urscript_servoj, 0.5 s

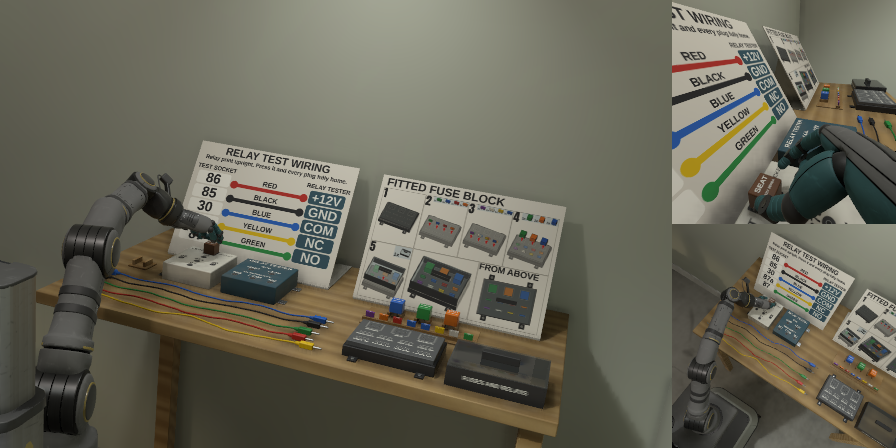R joints -18 31 -2 58 128 -70 -46, 652 32 82, 71 -2 -71, -2 -100 1, 23, tips 15 15 104, 14 63 105, 6 37 58. Torso joints 292. Base. Camera -913 -712 640, 93 26 -27, 30 -95 11
servoj([-0.3186, 0.5460, -0.0294, 1.0188, 2.2299, -1.2197, -0.8078])
rq_move(182)
set_thumb([0.015, 0.015, 0.104])
set_index([0.014, 0.063, 0.105])
set_middle([0.006, 0.037, 0.058])
set_torso([0.292])
set_base([0.000, 0.000, 0.0000])

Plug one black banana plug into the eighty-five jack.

servoj([-0.3182, 0.5159, -0.0242, 1.0205, 2.2270, -1.2276, -0.8270])
rq_move(183)
set_thumb([0.013, 0.015, 0.104])
set_index([0.013, 0.063, 0.105])
set_middle([0.006, 0.037, 0.062])
set_base([0.000, 0.000, 0.0001])
